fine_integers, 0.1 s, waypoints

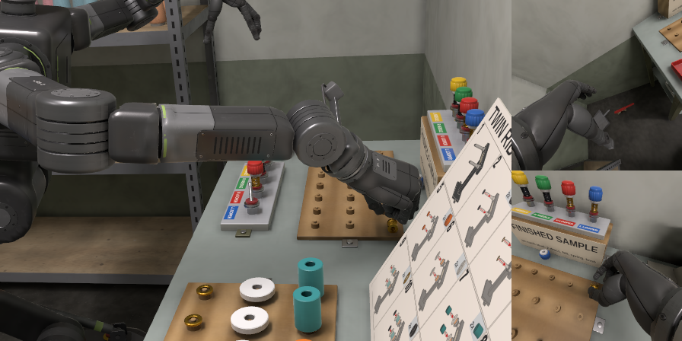R 645 -422 46, 13 47 -87, 96 -28 0, 8, tips 15 30 123, 16 63 124, 6 43 72, -10 40 65, -22 40 58. L 468 252 196, 0 0 -100, -100 0 0, 96, tips 15 12 123, 21 -106 124, 4 -106 125, -13 -107 122, -28 -104 102. Base. Camera 363 -1309 508, 8 92 -39, 99 -12 -7
64466,-42181,4616,-22169,-16691,-5735,826,1526,2973,12335,1550,6264,12445,618,4334,7235,-995,4037,6457,-2158,3957,5821,46789,25174,19596,22204,-22188,-20,9600,1510,1202,12308,2107,-10566,12423,401,-10619,12530,-1251,-10691,12154,-2811,-10438,10221,0,0,0

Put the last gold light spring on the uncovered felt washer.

64443,-42380,4016,-21150,-15646,-7521,864,1526,2973,12435,1533,6142,12385,618,4334,7335,-998,4060,6636,-2068,3948,5985,46789,25174,19596,22210,-22191,-10,9600,1510,1202,12308,2107,-10566,12423,401,-10619,12530,-1251,-10691,12154,-2811,-10438,10221,14,5,-1
